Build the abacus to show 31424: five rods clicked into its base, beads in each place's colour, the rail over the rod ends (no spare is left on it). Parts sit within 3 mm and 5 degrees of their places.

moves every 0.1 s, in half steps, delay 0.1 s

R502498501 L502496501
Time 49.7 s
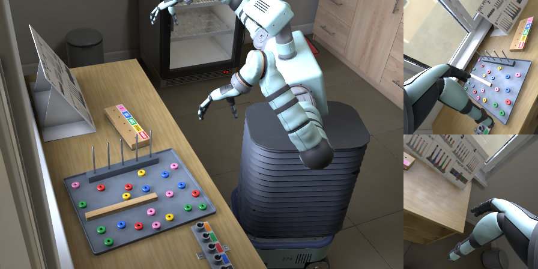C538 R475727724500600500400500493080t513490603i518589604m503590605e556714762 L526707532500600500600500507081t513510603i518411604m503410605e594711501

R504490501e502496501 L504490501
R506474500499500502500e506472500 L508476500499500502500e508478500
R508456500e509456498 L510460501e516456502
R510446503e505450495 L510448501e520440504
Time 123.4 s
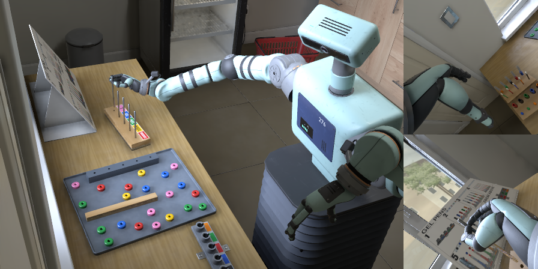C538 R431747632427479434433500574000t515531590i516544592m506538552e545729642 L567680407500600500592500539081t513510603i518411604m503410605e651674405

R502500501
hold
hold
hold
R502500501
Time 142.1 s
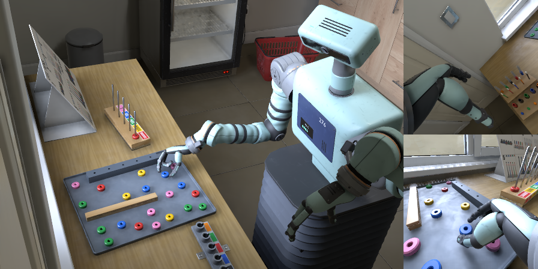C538 R488782551468571437411500545020t512517604i513562605m506536562e586770604 L567680407500600500592500539081t513510603i518411604m503410605e651674405

hold
hold
Rt500505500i500495500
Rt500510500i500490500
Rt500504500i500496500
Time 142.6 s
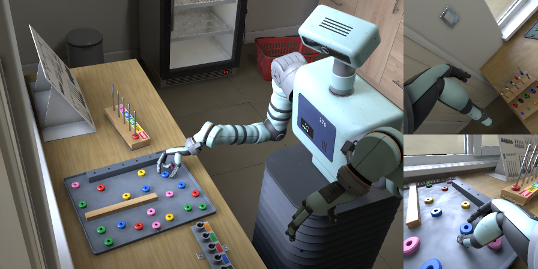C538 R487783551468571437411500545017t513518604i513559605m506536562e585770604 L567680407500600500592500539081t513510603i518411604m503410605e651674406

Rt500509498i501492498m500500498
Rt500509497i501492497m500500497
Rt500506499i501496499
R501484502t500506499i501495499m500500497
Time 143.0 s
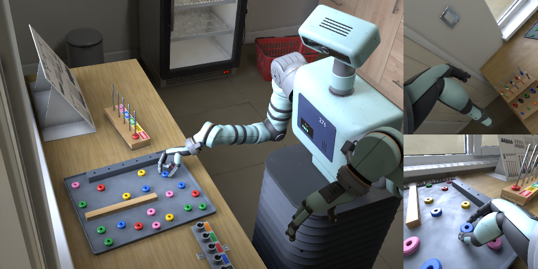C538 R487783551468571437411500545011t513522604i513555605m506537560e585770604 L567680407500600500592500539081t513510603i518411604m503410605e651674406

R501462504
R492446523500504500500m500500497
R481438553500508500500
R473438573500512500500e468490531
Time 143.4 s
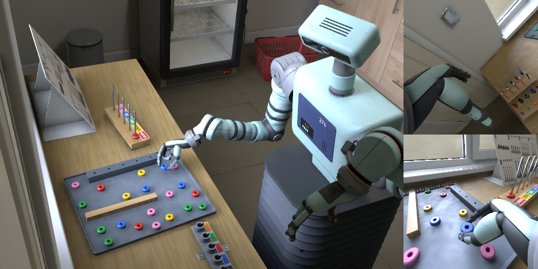C538 R487776553468571437411500546011t513522604i513556605m506537558e584770604 L567680407500600500592500539081t513510603i518411604m503410605e651674406

R468440582500512500500m500501498
R465442586500514500500
R465442588500514500500
R467442586500514500500
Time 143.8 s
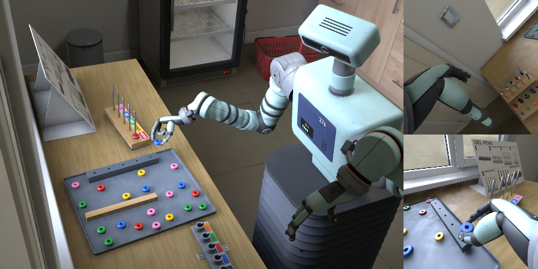C538 R480763570462571440416500554012t513522604i513556605m506537555e576768611 L567680407500600500592500539081t513510603i518411604m503410605e651674406

R468442584502514501500
R465442586501514502500
R463444587499514502500t501507499i501493499
R457450585500514500500t501505499i501494499
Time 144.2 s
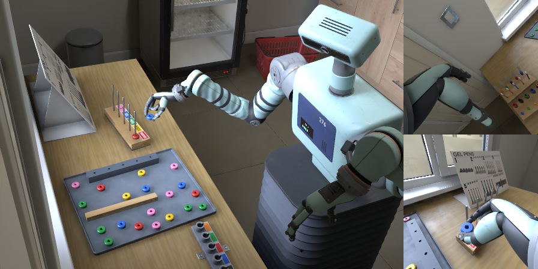C538 R471750591455571445422500563012t513522604i513556605m506538555e568763618 L567680407500600500592500539081t513510603i518411604m503410605e651674406

R449460583500516500500
R440468581500516500500t501507498i501493498
R433480576502516501500t501508498i501492498m500500499
R426492570502516501500t501510498i501491498m500500498
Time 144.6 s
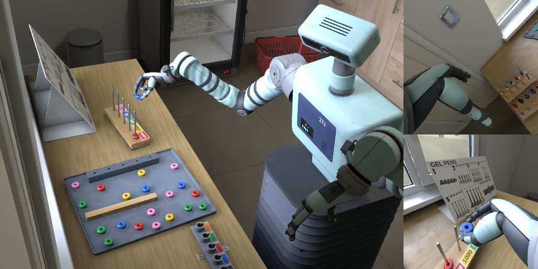C538 R458742609450571450429501571011t513523604i513556605m506538555e557756624 L567680407500600500592500539081t513510603i518411604m503410605e651674405

R420504562501516502500t501511497i501489497
R428510548501514502500t501512497i501488497
R449510533502510501500t501512497i501487496
R470506518502506501500
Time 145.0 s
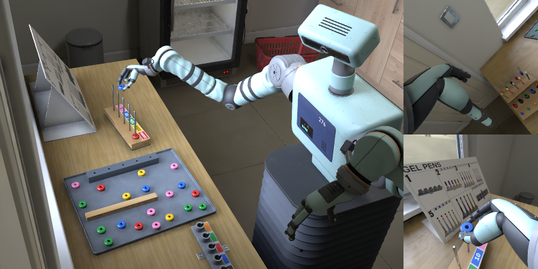C538 R442743622446571455437501577011t514523604i513555605m506538553e546750624 L567680407500600500592500539081t513510603i518411604m503410605e651674405

R490502507501504502500
R500500500t501510497i502490497
Rt500506499i501494499
Rt500505499i501495499
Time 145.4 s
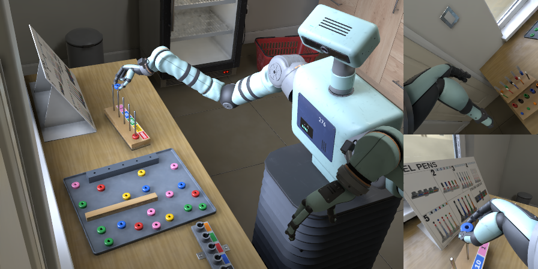C538 R439744623444571456438500579011t514523604i513555605m506538553e544749623 L567680407500600500592500539081t513510603i518411604m503410605e651674405

Rm500500501
hold
R502498499
hold
R502496499
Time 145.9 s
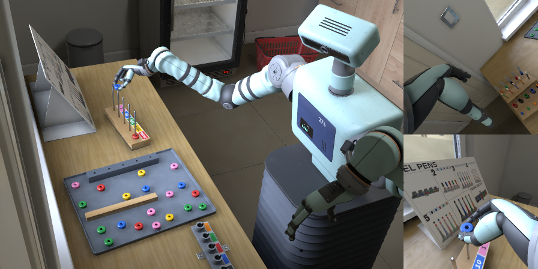C538 R439744623444571456438500579012t514522604i513556605m506538554e544749623 L567680407500600500592500539081t513510603i518411604m503410605e651674405

hold
hold
R502504499
R502512499
R502518501
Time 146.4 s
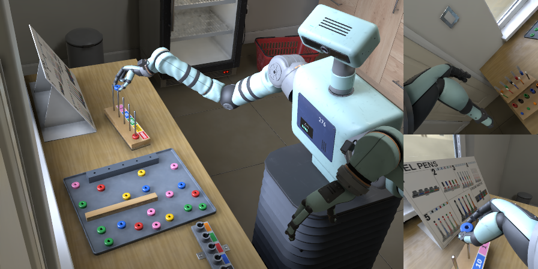C538 R439745622444570456438500579012t514522604i513556605m506538554e544750623 L567680407500600500592500539081t513510603i518411604m503410605e651674405

R502524501
R502538501e512510501
R502554501
R502568501
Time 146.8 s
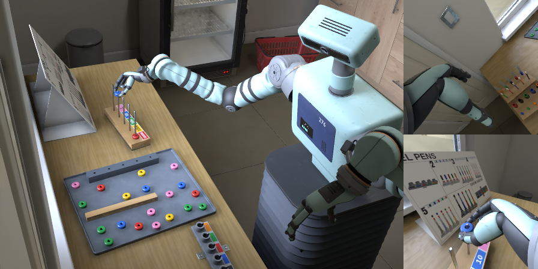C538 R439753623444571457438500579011t513523604i513556605m506538554e546751623 L567680407500600500592500539081t513510603i518411604m503410605e651675405

R502576501
R502576501
R502568501m500500501
R504548499t500505499
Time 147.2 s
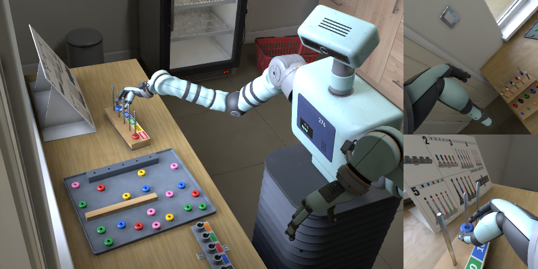C538 R439770623444571456438500579011t513523604i513556605m506538554e550755621 L567680407500600500592500539081t513510603i518411604m503410605e651675405

R504526501
R502510501
hold
hold
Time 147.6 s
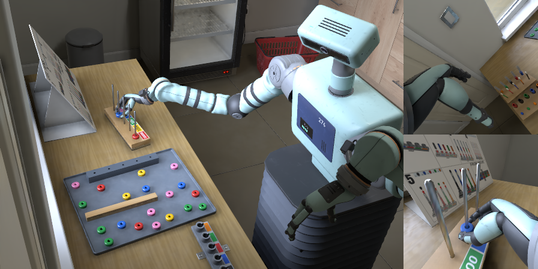C538 R439775623444571456438500579011t513523604i513556605m506538555e552757619 L567680407500600500592500539081t513510603i518411604m503410605e651675405

hold
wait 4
Rt500502499i500497499
R502498501t501500500i500499500
R502500501t500499500i500501500
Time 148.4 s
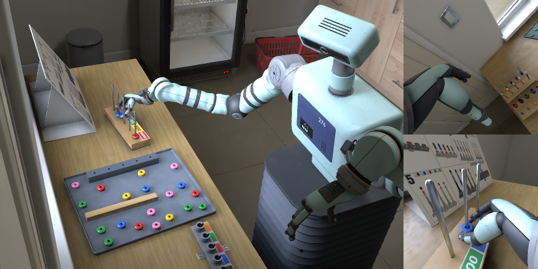C538 R439775623444571457438500579012t513522604i513556605m506538555e552757619 L567680407500600500592500539081t513510603i518411604m503410605e651675405

R506500502t500498500i500502500
R521492512t500498500i500502500
R541482518500498500500t500497500i500503500
R558466494500490500500t500496500i500504500m500499503
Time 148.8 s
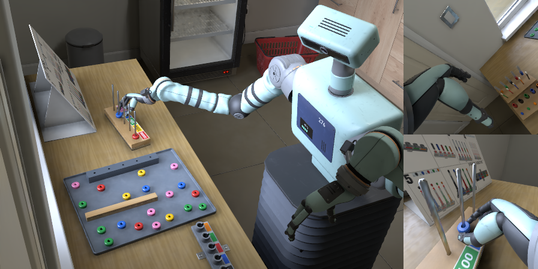C538 R442775624444571457438500579015t513520604i513559605m506538555e554757620 L567680407500600500592500539081t513510603i518411604m503410605e651675405

R568448459500482500500i500503500m500499505
R571440441500480500500m499499506
R570440437498478499500e543496525
R565444431498476499500m500500503e535492524
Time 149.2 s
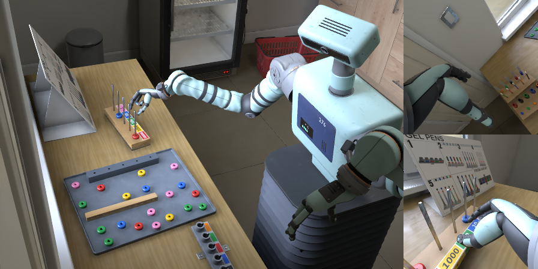C538 R455766617449571452431499572019t513517604i513562606m506536559e565759625 L567680407500600500592500539081t513510603i518411604m503410605e651675405

R561450424498476499500
R554460413498474499500
R542470404501472498500
R525486397501472498500
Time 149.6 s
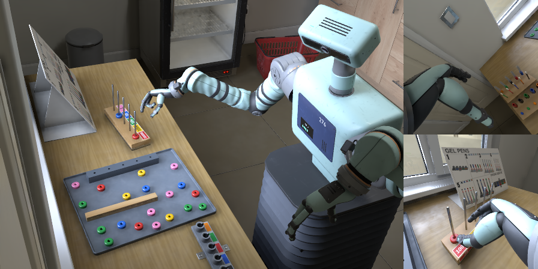C538 R469755597459571442418499558020t513517604i513562606m506536562e571758628 L567680407500600500592500539081t513510603i518411604m503410605e651674406

R509502394498472499500
R495516395498474499500
R486526396500476500500
R477534398500476500500
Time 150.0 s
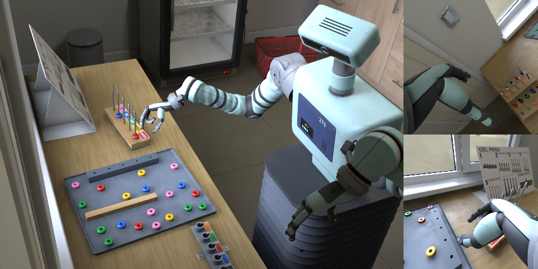C538 R471757574471571436409500541020t513517604i513562606m506536562e566760623 L567680407500600500592500539081t513510603i518411604m503410605e651674406

R472538401498478499500
R472540403498480499500
R472540403499480502500
R472538403499478502500
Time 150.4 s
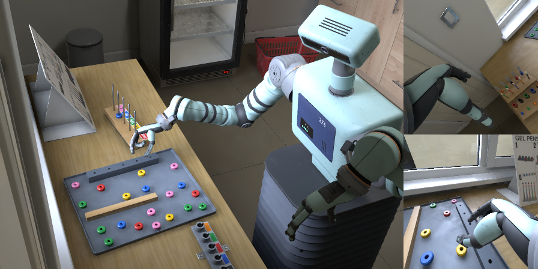C538 R465766552482571432403500526020t513517604i513562606m506536562e557762613 L567680407500600500592500539081t513510603i518411604m503410605e651674405

R472536409500480500500
R478528429500484500500
R486518452500490500500
R494508476
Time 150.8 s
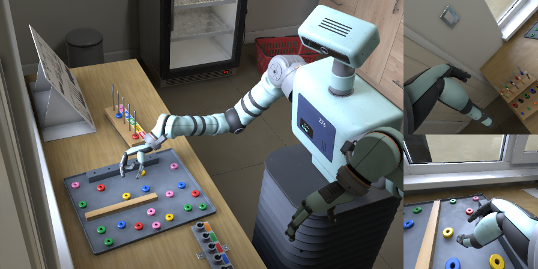C538 R460773535491571430401500513020t513517604i513562606m506536562e548762602 L567680407500600500592500539081t513510603i518411604m503410605e651674405

hold
hold
hold
hold
hold
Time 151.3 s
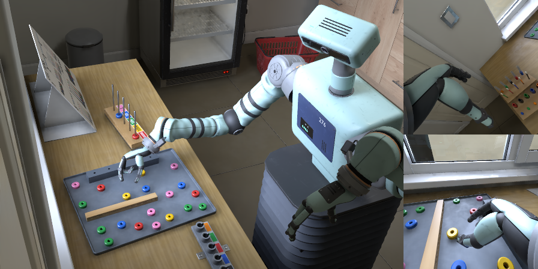C538 R459774532492571430401500512020t513517604i513562606m506536562e547762600 L567680407500600500592500539081t513510603i518411604m503410605e651675405

R499498502
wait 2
R498506485
R497516468499498502500
R496522462
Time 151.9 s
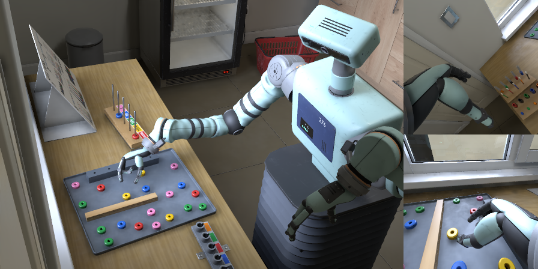C538 R459775531492571430401500512020t513517604i513562606m506536562e546762599 L567680407500600500592500539081t513510603i518411604m503410605e651675405

R497526466
R498526479
R499522489
R501510498
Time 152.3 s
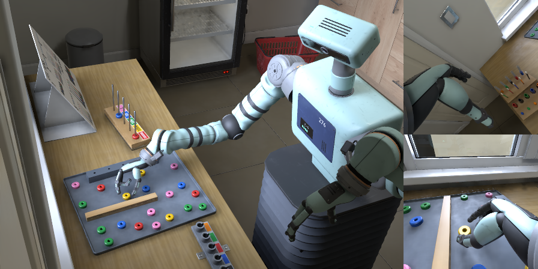C538 R458780524492571430401500511020t513517604i513562606m506536562e546762593 L567680407500600500592500539081t513510603i518411604m503410605e651675405

hold
R501498502
hold
Rt499503500i500496500
Rt499508500i500494500
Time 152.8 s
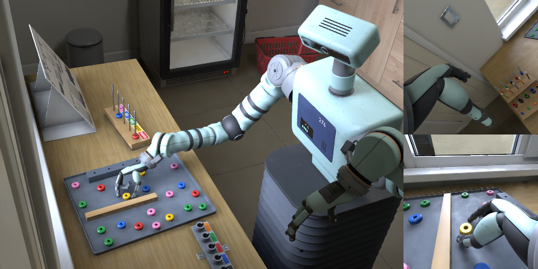C538 R458783523492571430401500511020t513517604i513562606m506536562e546763593 L567680407500600500592500539081t513510603i518411604m503410605e651675405

Rt499510500i500494500
Rt500504500i500494500
Rt500502500
Rt500504499i501493499
Rt500509497i501489496m500500498
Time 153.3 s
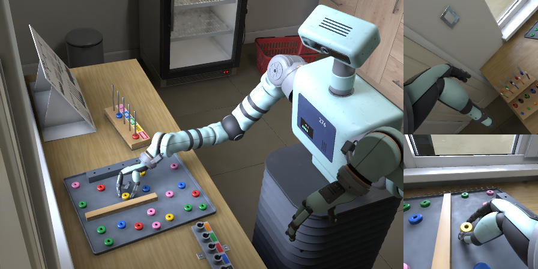C538 R458783523492571430401500511012t513522605i513557606m506536562e546762593 L567680407500600500592500539081t513510603i518411604m503410605e651675405

Rt501514496i502486495m500500497
R501494502t500510497i501491497
R501472504t500506498i501496499m500500497
R499450510500502500500m500500497
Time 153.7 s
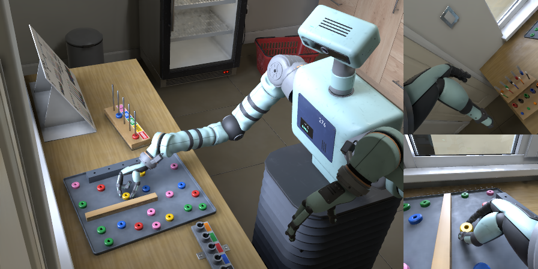C538 R458783523492571430401500511010t513522604i513555605m506536560e546763593 L567680407500600500592500539081t513510603i518411604m503410605e651675405

R497434539500512500500t500506499
R495428567500522500500m500500497
R493428581500526500500i501494499
R492430585500526500500t500508498i501492498
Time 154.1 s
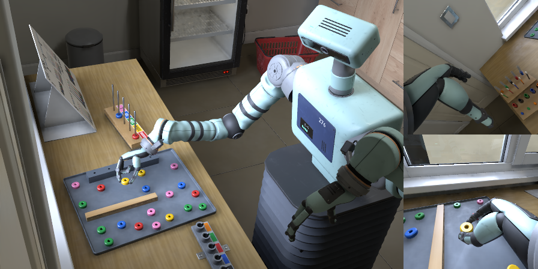C538 R457772529488571430402500517011t513522604i513556605m506537557e546762596 L567680407500600500592500539081t513510603i518411604m503410605e651675405

R492432587500528500500t501509498i501491498m500501498
R491432589500528500500t501510497i501490497
R492438593500528500500t501512497i501488497
R494444596500528500500t501513496i502487496m500500499
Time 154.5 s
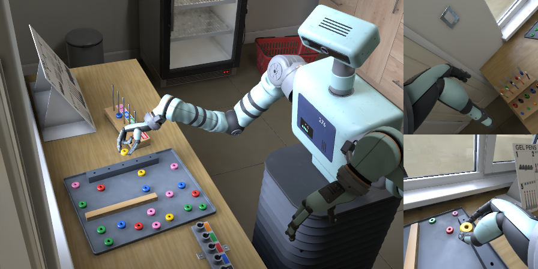C538 R454755550472571435408500539011t513523604i513556605m506537554e546761600 L567680407500600500592500539081t513510603i518411604m503410605e651675405

R494452600500530500500
R495460605500530500500
R497472607500530500500
R498480610500530500500e508492531
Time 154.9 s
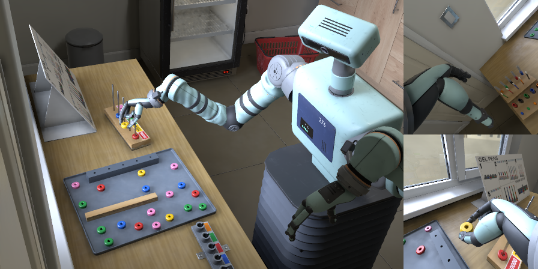C538 R453745572459570442419500558010t513523604i513555605m506537553e546760605 L567680407500600500592500539081t513510603i518411604m503410605e651675405

R500490608502530501500e511494534
R502498602502528501500
R502502582500522500500
R501502554500514500500
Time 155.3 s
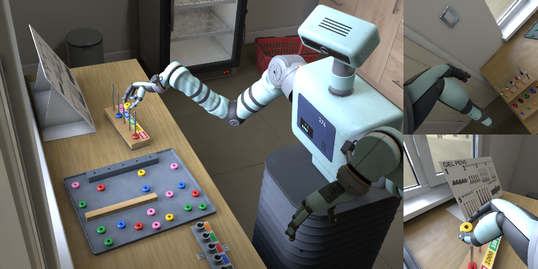C538 R452743595447570452433500574010t513523604i513555605m506537553e548759611 L567680407500600500592500539081t513510603i518411604m503410605e651675405

R501500527500508500500t501510497i501490497
R502498509t501506499i501494499
Rt501505499i501495499
Rm500500501
